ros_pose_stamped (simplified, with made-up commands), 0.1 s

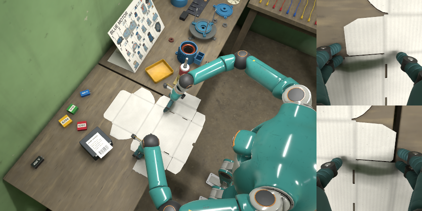R 562 -144 826, 25 13 -96, 8 -99 -11, 92, tips 0 -55 145, 12 54 147, -12 54 147. L 565 150 827, 25 -14 -96, -11 -99 11, 92, tips 0 56 146, 12 -54 147, -12 -54 147. Base. Camera 356 508 2086, 18 -43 -89, -89 -46 5
right_pose: {position: {x: 0.5615, y: -0.1443, z: 0.8264}, orientation: {x: -0.989, y: -0.033, z: -0.127, w: 0.062}}
right_gripper: {position: 0.0922}
right_thumb: {thumb_x: 0.0000, thumb_y: -0.0552, thumb_z: 0.1454}
right_index: {index_x: 0.0115, index_y: 0.0544, index_z: 0.1467}
right_middle: {middle_x: -0.0115, middle_y: 0.0538, middle_z: 0.1468}
left_pose: {position: {x: 0.5646, y: 0.1502, z: 0.8265}, orientation: {x: 0.988, y: -0.048, z: 0.129, w: 0.063}}
left_gripper: {position: 0.0925}
left_thumb: {thumb_x: 0.0000, thumb_y: 0.0556, thumb_z: 0.1458}
left_index: {index_x: 0.0115, index_y: -0.0540, index_z: 0.1467}
left_middle: {middle_x: -0.0115, middle_y: -0.0539, middle_z: 0.1470}
base: {forward: 0.0000, left: 0.0000, turn_left: 0.000}

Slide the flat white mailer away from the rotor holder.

right_pose: {position: {x: 0.5597, y: -0.1442, z: 0.8240}, orientation: {x: -0.990, y: -0.030, z: -0.123, w: 0.067}}
right_gripper: {position: 0.0909}
right_thumb: {thumb_x: 0.0000, thumb_y: -0.0548, thumb_z: 0.1457}
right_index: {index_x: 0.0115, index_y: 0.0546, index_z: 0.1466}
right_middle: {middle_x: -0.0115, middle_y: 0.0503, middle_z: 0.1476}
left_pose: {position: {x: 0.5645, y: 0.1494, z: 0.8250}, orientation: {x: 0.989, y: -0.046, z: 0.127, w: 0.066}}
left_gripper: {position: 0.0918}
left_thumb: {thumb_x: 0.0000, thumb_y: 0.0557, thumb_z: 0.1457}
left_index: {index_x: 0.0115, index_y: -0.0538, index_z: 0.1464}
left_middle: {middle_x: -0.0115, middle_y: -0.0519, middle_z: 0.1477}
